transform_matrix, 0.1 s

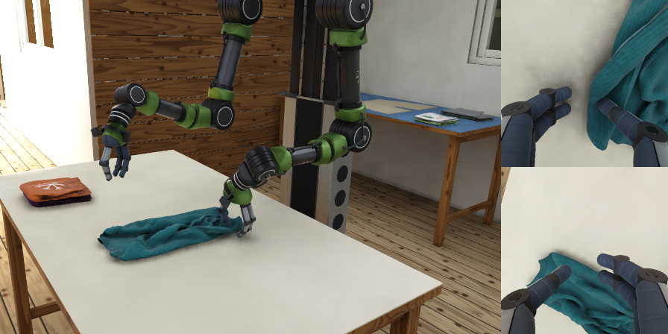R 597 -178 163, 9 0 -100, -87 -49 -8, 32, tips 0 -25 145, 12 24 147, -12 24 147. L 362 105 22, -1 -7 -100, 23 -97 7, 32, tips 0 25 146, 12 -24 147, -12 -24 147. Base. Camera 1194 1069 609, -65 -70 -30, -74 67 3
right matrix: 0.492 -0.865 0.094 0.597 -0.869 -0.495 -0.005 -0.178 0.050 -0.079 -0.996 0.163; gripper: 0.032; thumb: 0.000 -0.025 0.145; index: 0.012 0.024 0.147; middle: -0.012 0.024 0.147
left matrix: 0.973 0.231 -0.005 0.362 0.230 -0.971 -0.072 0.105 -0.022 0.069 -0.997 0.022; gripper: 0.032; thumb: 0.000 0.025 0.146; index: 0.012 -0.024 0.147; middle: -0.012 -0.024 0.147
base: 0.000 0.000 0.000

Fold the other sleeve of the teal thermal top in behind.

right matrix: 0.492 -0.865 0.094 0.597 -0.869 -0.495 -0.005 -0.178 0.051 -0.079 -0.996 0.163
left matrix: 0.973 0.230 -0.005 0.361 0.229 -0.971 -0.072 0.105 -0.021 0.069 -0.997 0.019
